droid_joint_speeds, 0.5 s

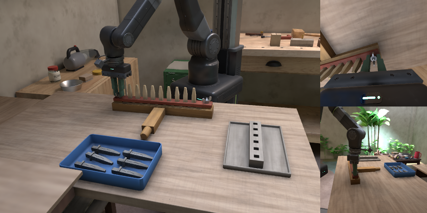R joints 6 36 95 0 49 160, 504 -116 69, 0 0 -100, 23 -97 0, 18. Torso joints 462. Base. Camera 1161 692 469, -68 -61 -41, -65 76 -4

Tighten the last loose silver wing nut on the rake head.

[0.00, 0.00, -0.01, 0.00, 0.01, 0.20, 0.68, 0.000, 0.000, 0.000, 0.000]
